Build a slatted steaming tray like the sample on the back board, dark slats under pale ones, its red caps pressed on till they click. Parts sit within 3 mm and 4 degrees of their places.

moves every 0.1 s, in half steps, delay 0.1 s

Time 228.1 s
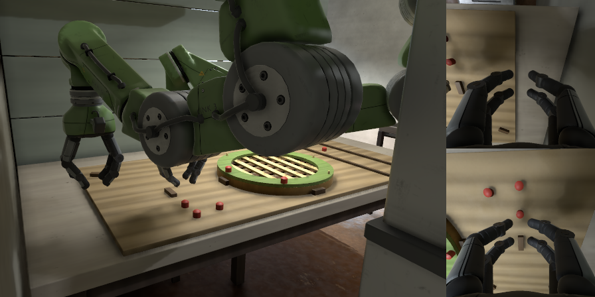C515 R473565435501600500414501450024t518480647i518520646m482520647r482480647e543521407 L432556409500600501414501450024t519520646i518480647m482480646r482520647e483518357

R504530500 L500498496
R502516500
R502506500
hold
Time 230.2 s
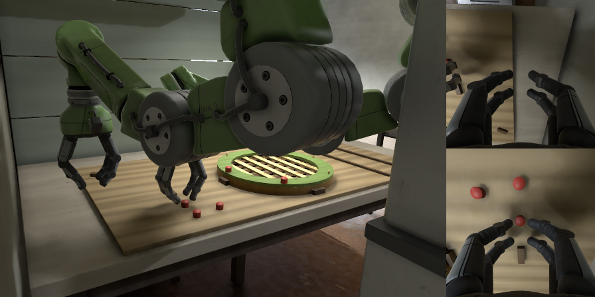C515 R474575435500600500414500449024t518480647i518520646m482520647r482480647e544527407 L431556408500600501414500450024t519520646i518480647m482480646r482520647e483518356

R504506500e500514500
Re498506500
hold
hold
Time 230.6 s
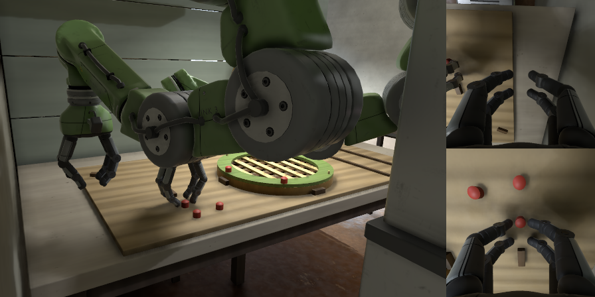C515 R474577435500600500414500449024t518480647i518520646m482520647r482480647e544529407 L431556408500600501414500450024t519520646i518480647m482480646r482520647e483519356

Rt500503500i500498501m500497500r500503500
Rt500505500i500496501m500495500r500505500
Rt500505500i500495500m500495500r500505500
Rt500505500i500494500m500495500r500505500
Rt500503500i500497500m500495500r500505500
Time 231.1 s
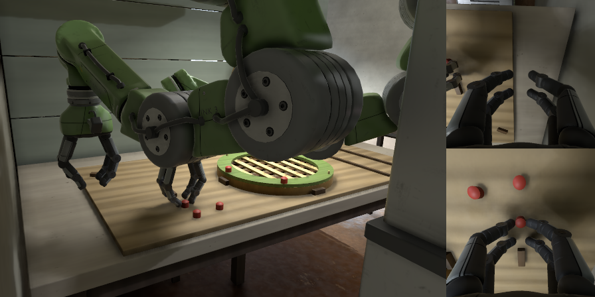C515 R474577435500600500414500449016t518484647i518517647m482515647r482485647e544529407 L431556408500600501414500450024t519520646i518480647m482480646r482520647e483519356

Rt500500499i500499500m500495500r500505500
Rt500500499m500495500r500505500
Ri500499499m500494500r500505500
Rm500494500r500505500
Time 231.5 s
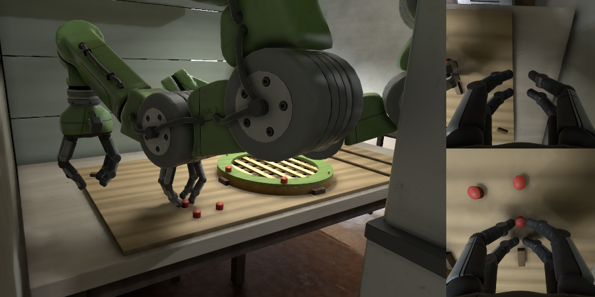C515 R474577435500600500414500449016t518484647i518516647m482509647r482490647e544529407 L431556408500600501414500450024t519520646i518480647m482480646r482520647e483519356

Ri500497499m500499500r500501500
Rt500504498i500492497m500495497r500505497
Rt500508497i500487495m500490494r500510494
R502496498t500510496i500485494m500488493r500512493
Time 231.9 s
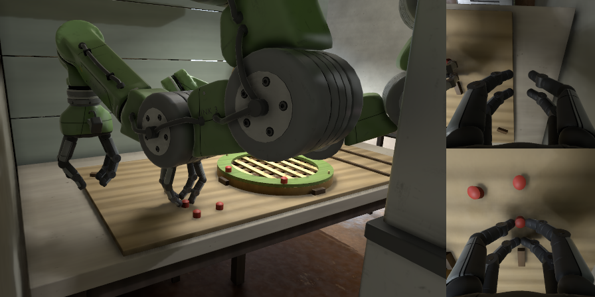C515 R474577435500600500414500449014t518485646i518515647m482506646r482493646e544529407 L431556408500600501414500450024t519520646i518480647m482480646r482520647e483519357

R502482498i500486495r500511495
R502466500i500487495m500489495
R505446509
R511436523
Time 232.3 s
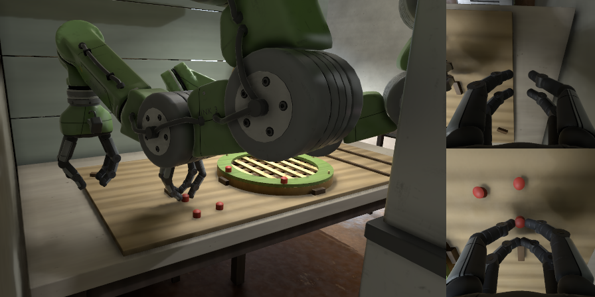C515 R474572435500600500414500449013t518485646i518514646m482505645r482494645e544528407 L431556408500600501414500450024t519520646i518480647m482480646r482520647e483519356

R520444550
R527462575
R533480593
R534492601
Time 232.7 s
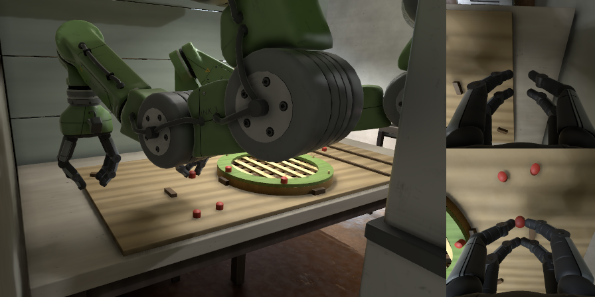C515 R478562447500600500414500449013t518485646i518514646m482505645r482494645e543521412 L431556408500600501414500450024t519520646i518480647m482480646r482520647e483519357

R536498604
R536498602
R536498602
R536498602
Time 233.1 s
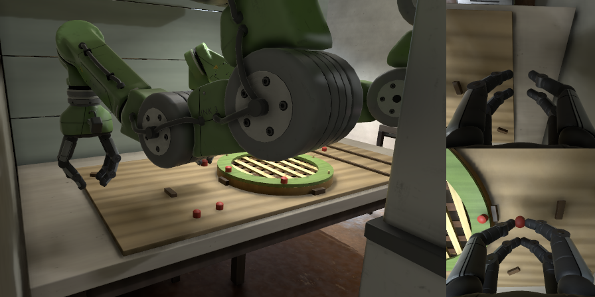C515 R485562470500600499414500449013t518485646i518514646m482505645r482494645e543518422 L431556408500600501414500450024t519520646i518480647m482480646r482520647e483519356

R536498602e499476557
R536498602e499472559
R536498602e499468563
R534498603
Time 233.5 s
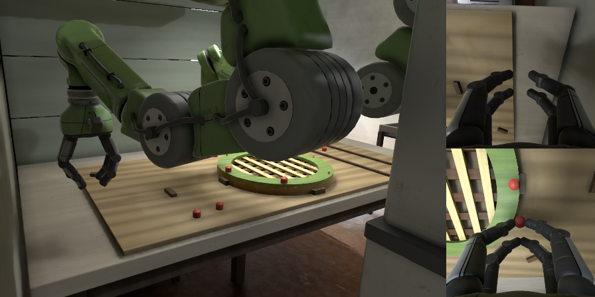C515 R492562492500600499414500449013t518485646i518514646m482505645r482494645e543513434 L431556408500600501414500450024t519520646i518480647m482480646r482520647e483519356

R534498603
R534498599
R530500583
R521500562
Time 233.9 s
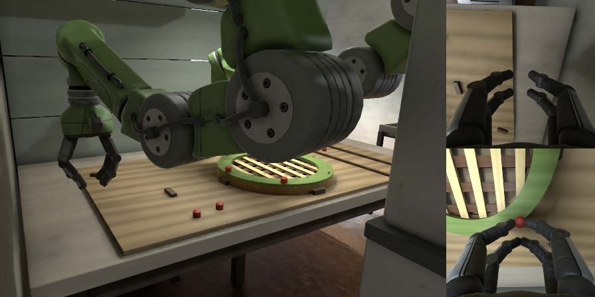C515 R498562514500600499414500449013t518485646i518514646m482505645r482494645e542505449 L431556408500600501414500450024t519520646i518480647m482480646r482520647e483519356

R512504533
R505506509
R502504500
hold
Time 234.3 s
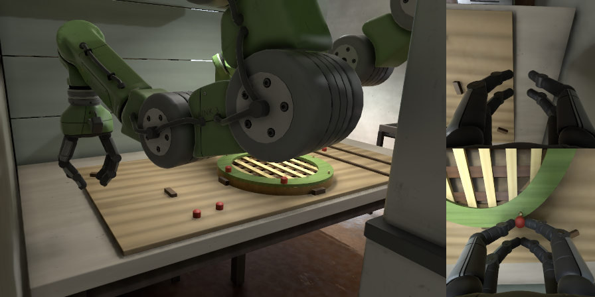C515 R500563520500600499414500449013t518485646i518514646m482505645r482494645e542499455 L431556408500600501414500450024t519520646i518480647m482480646r482520647e483519356

hold
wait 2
R502498496
R501498494
hold
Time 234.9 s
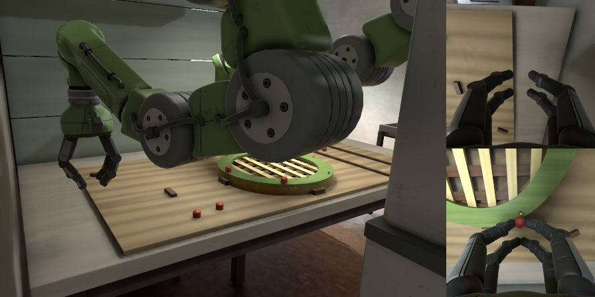C515 R500563521500600500414500449013t518485646i518514646m482505645r482494645e542500455 L431556408500600500414500450024t519520646i518480647m482480646r482520647e483519356

hold
R502498498
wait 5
R503500494
R505502491
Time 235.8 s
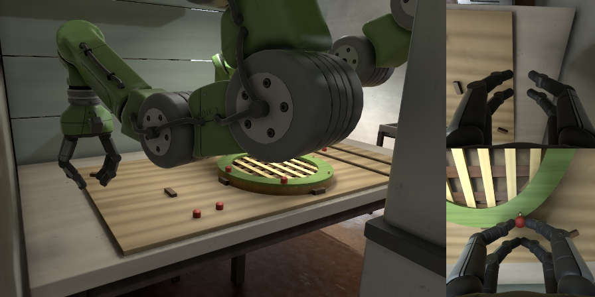C515 R500563520500600500414500449013t518485646i518514646m482505645r482494645e542500455 L431556408500600501414500450024t519520646i518480647m482480646r482520647e483519356

R505506491
R505510493
R504510496
R504510496t500510496i500488496
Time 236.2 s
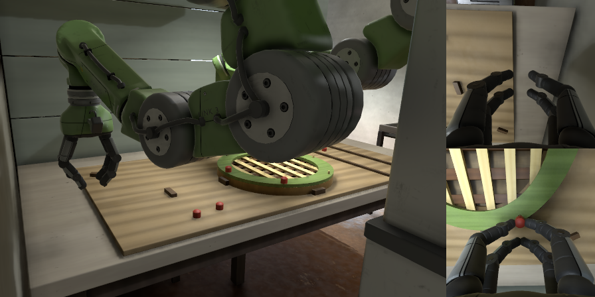C515 R501565519500600500414500449013t518485646i518514646m482505645r482494645e543502454 L431556408500600501414500450024t519520646i518480647m482480646r482520647e483519356

R502508498
R502506498
R502504498
hold
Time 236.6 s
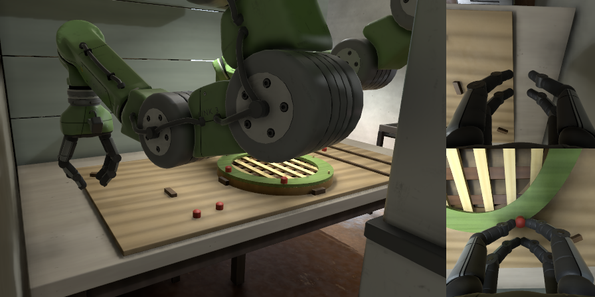C515 R501567519500600500414500449013t518486646i518515647m482505645r482494645e543503454 L431556408500600501414500450024t519520646i518480647m482480646r482520647e483519356

R502502498
R502502498
hold
hold
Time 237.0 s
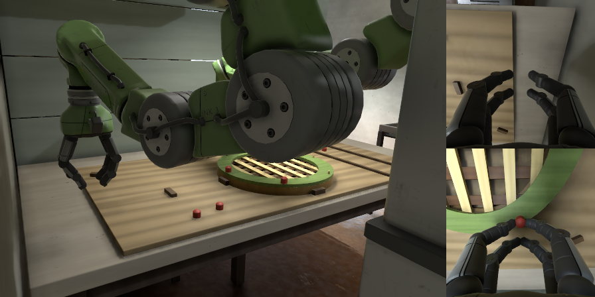C515 R501568519500600500414500449013t518486646i518515647m482505645r482494645e543503454 L431556408500600501414500450024t519520646i518480647m482480646r482520647e483519356

hold
hold
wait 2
R502500498t500505499i500493498m500495498r500506498
R502502498t499500500i500499500m500499500r500501500
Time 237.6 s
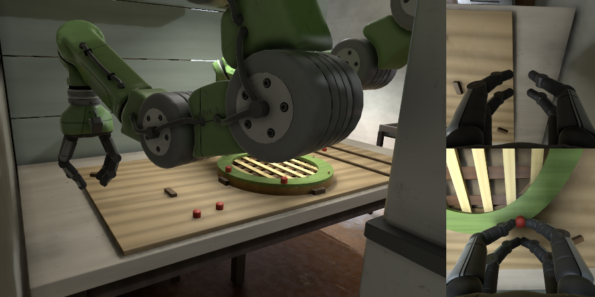C515 R501568519500600500414500449013t518486646i518515647m482505645r482494645e543503454 L431556408500600501414500450024t519520646i518480647m482480646r482520647e483519356

R502502498t500499500i500501500m500501500r500499500
R502498498t500499500i500502500m500502500r500498500
R502488498t500498499i500502499m500502499r500498499
R504478498t500497500i500503500m500503500r500497500
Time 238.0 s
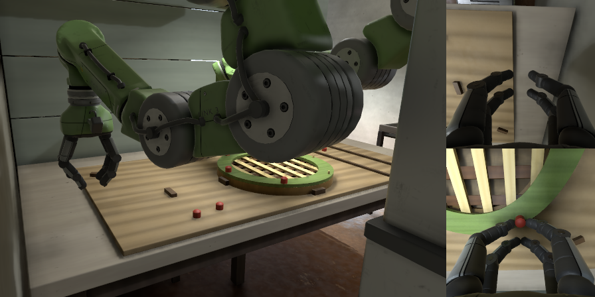C515 R501568519500600500414500449017t518484646i518517647m482507646r482492646e543503454 L431556408500600501414500450024t519520646i518480647m482480646r482520647e483519356

R510476501t500495500i500504500m500510500r500490500
R517482504i500502500m500511501r500490501
R523490507t500499501r500492501
R525500509m500505501
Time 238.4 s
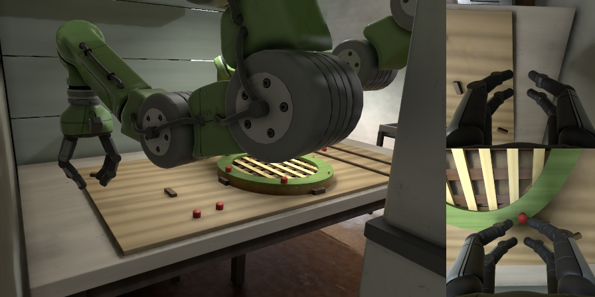C515 R502564520500600500414500450025t518479646i518520647m482515646r482485646e544502454 L431556408500600501414500450024t519520646i518480647m482480646r482520647e483519356

R517508506t500501500
R508514499r500499500
R501518494r500499500
R501526492i500501500
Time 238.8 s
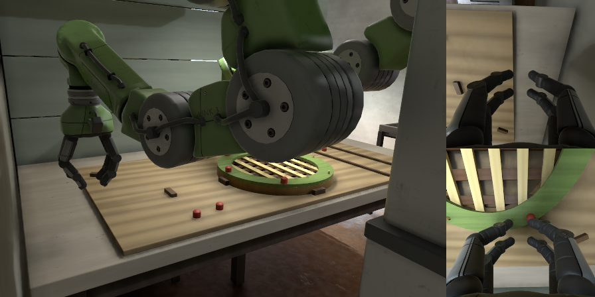C515 R505565521500600500414500449023t518480647i518519646m482519647r482481647e545503455 L431556408500600500414500450024t519520646i518480647m482480646r482520647e483519356

R501534492500500500500
R505540491i500504503
R507538493i500506505
Ri500509507
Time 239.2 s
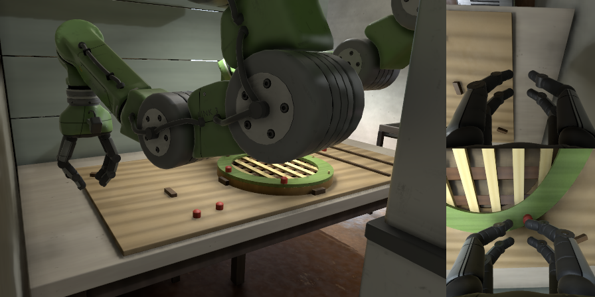C515 R504567520498600500414499450018t518480647i518514642m482519647r482480647e545504455 L431556408500600501414500449024t519520646i518480647m482480646r482520647e483519356

Ri500511508
Ri500513509
R511532495i500515509
R512520499i500516509
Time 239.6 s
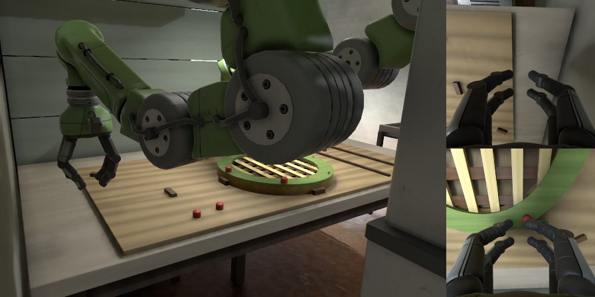C515 R504567520498600500414498450017t518480647i518513642m482519647r482480647e545503455 L431556408500600501414500450024t519520646i518480647m482480646r482520647e483519357

R512504501i500517509
R510486497i500517508
R502472486i500515506
R491472455
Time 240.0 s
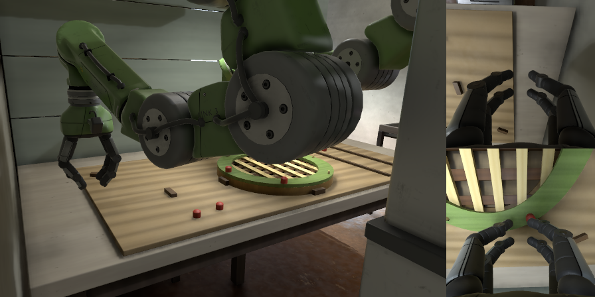C515 R506565521499600499414499450026t518480647i518522649m482519647r482480647e545503455 L431556409500600500414500450024t519520646i518480647m482480646r482520647e483519357

R483482425i500495497
R478494402i500490495
R475498390i500490495
R473500388
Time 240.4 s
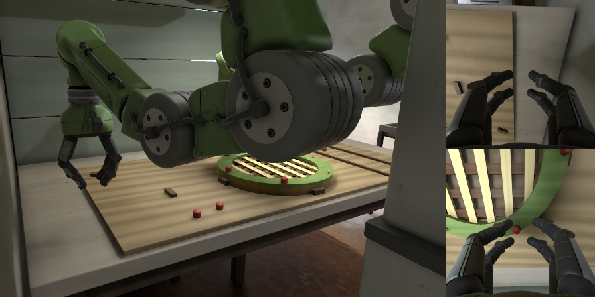C515 R502561508499600501414500450029t518480646i518525649m482519647r482480647e546510445 L431556408500600501414500450024t519520646i518480647m482480646r482520647e483519356

R473502388
R473500388
R473500388
R473500388
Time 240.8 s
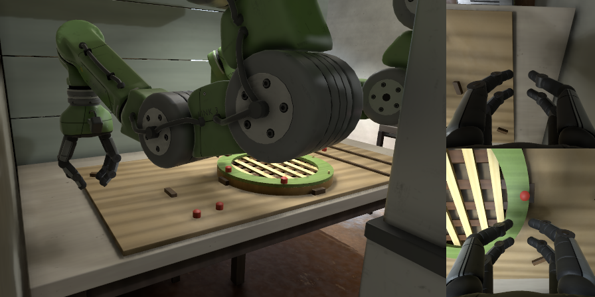C515 R497561485499600501414500449025t518480646i518521647m482519647r482480647e548518429 L431556408500600500414500450024t519520646i518480647m482480646r482520647e483519356

R473500388
R473500388
R473502386
R473502386
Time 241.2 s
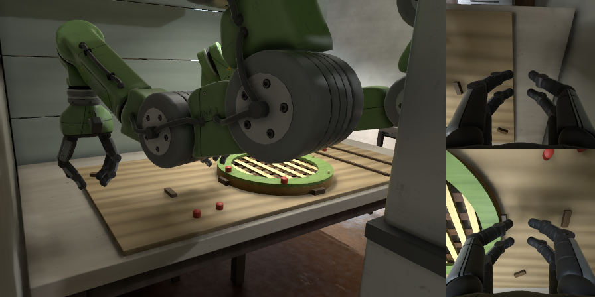C515 R491561461499600501414500449025t518480646i518521646m482519647r482480647e550522416 L431556408500600500414500450024t519520646i518480647m482480646r482520647e483519357

R473500388
R473498390
R475500392
R479504408
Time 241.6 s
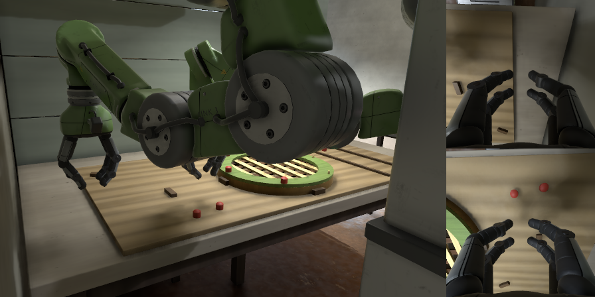C515 R485561438500600501414500449025t518480646i518521646m482519647r482480647e551524406 L431556408500600500414500450024t519520646i518480647m482480646r482520647e483519357

R483508427
R491522457
R498538484
R502540498
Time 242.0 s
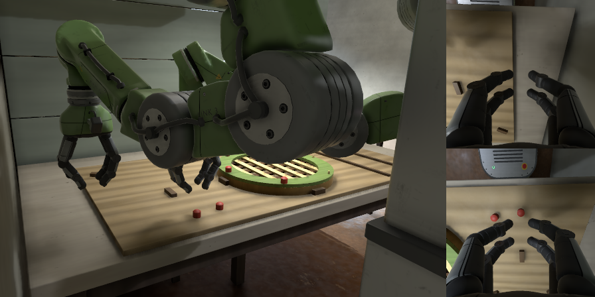C515 R481564422500600501414500449025t518480646i518521646m482519647r482480647e551527401 L431556408500600501414500450024t519520646i518480647m482480646r482520647e483519357

R502532500
R502518500
hold
hold
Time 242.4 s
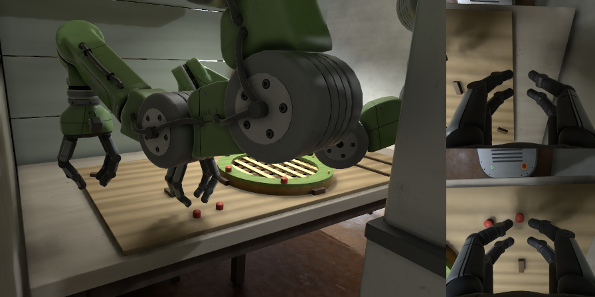C515 R481571422500600500414500450025t518480646i518521646m482519647r482480647e552532401 L431556408500600501414500450024t519520646i518480647m482480646r482520647e483519357

hold
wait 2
R504500502
hold
hold
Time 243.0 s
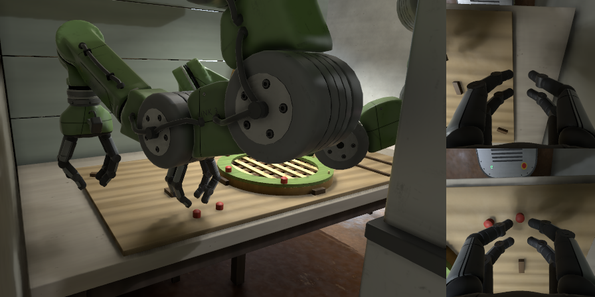C515 R481571422500600500414500449025t518480646i518521646m482519647r482480647e552532401 L431556408500600501414500450024t519520646i518480647m482480646r482520647e483519357

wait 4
R502512498
R502524498
R502524500
R502518500
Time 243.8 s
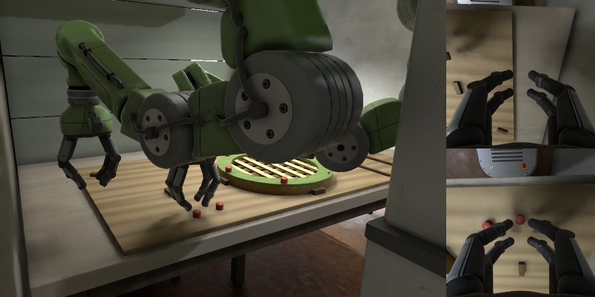C515 R481574422500600500414500449025t518480646i518521646m482519647r482480647e552534401 L431556408500600501414500450024t519520646i518480647m482480646r482520647e483519357

R502512500
hold
R502502500
hold
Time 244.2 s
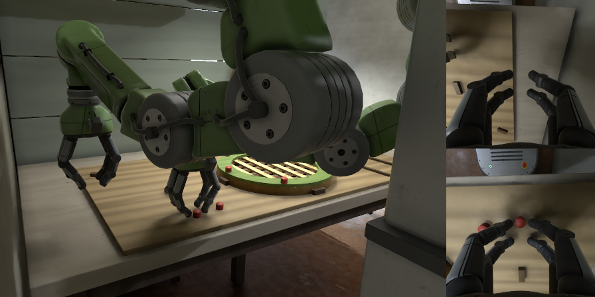C515 R481577422500600500414500449025t518480646i518521646m482519647r482480647e553535401 L431556408500600501414500450024t519520646i518480647m482480646r482520647e483519357

hold
hold
Rt500505500i500495500m500495500r500505500
hold
Rt500505500i500495500m500494500r500505500
